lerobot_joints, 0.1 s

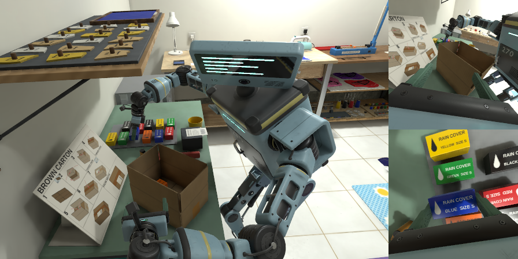R joints 132 81 -114 102 -101 67 42, 492 -517 65, 26 -8 -96, -31 -95 0, 94. L joints 88 33 -35 64 -53 97 -73, 573 188 223, -25 -94 -24, -97 25 -1, 95. Torso joints 388. Base. Camera 631 742 802, -32 -80 -51, -92 39 -4
{"right_j1.pos": 131.6, "right_j2.pos": 81.4, "right_j3.pos": -114.2, "right_j4.pos": 102.2, "right_j5.pos": -100.8, "right_j6.pos": 66.8, "right_j7.pos": 41.9, "right_grip.pos": 85, "left_j1.pos": 87.9, "left_j2.pos": 33.5, "left_j3.pos": -34.8, "left_j4.pos": 64.4, "left_j5.pos": -52.9, "left_j6.pos": 97.2, "left_j7.pos": -73.2, "left_grip.pos": 86, "t1.pos": 388.4, "forward.pos": 0.0, "left.pos": 0.0, "turn_left.pos": 0.0}

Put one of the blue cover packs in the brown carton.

{"right_j1.pos": 138.2, "right_j2.pos": 78.9, "right_j3.pos": -115.6, "right_j4.pos": 108.6, "right_j5.pos": -100.3, "right_j6.pos": 73.6, "right_j7.pos": 54.0, "right_grip.pos": 82, "left_j1.pos": 88.1, "left_j2.pos": 33.4, "left_j3.pos": -34.6, "left_j4.pos": 64.3, "left_j5.pos": -53.0, "left_j6.pos": 97.3, "left_j7.pos": -73.1, "left_grip.pos": 86, "t1.pos": 387.4, "forward.pos": -0.1, "left.pos": 0.1, "turn_left.pos": 0.0}
